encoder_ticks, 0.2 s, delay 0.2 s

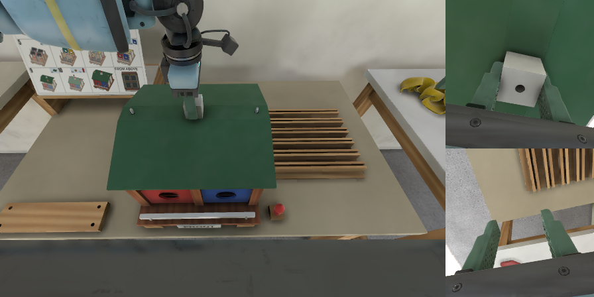R joints 151 70 -105 105 -74 105 -54, 436 -405 1105, 0 -1 -100, 100 1 0, 50. L joints 133 21 -103 92 -74 83 -21, 509 68 1008, 0 0 -100, -100 -1 0, 40. Torso joints 419. Base. Head 0 56. Camera 179 0 1315, 57 0 -83, 0 -100 0
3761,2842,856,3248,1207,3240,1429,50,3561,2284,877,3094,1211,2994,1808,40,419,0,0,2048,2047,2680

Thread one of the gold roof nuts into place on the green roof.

3761,2842,856,3248,1207,3240,1430,50,3560,2284,877,3094,1210,2993,1808,70,419,0,0,2048,2047,2680
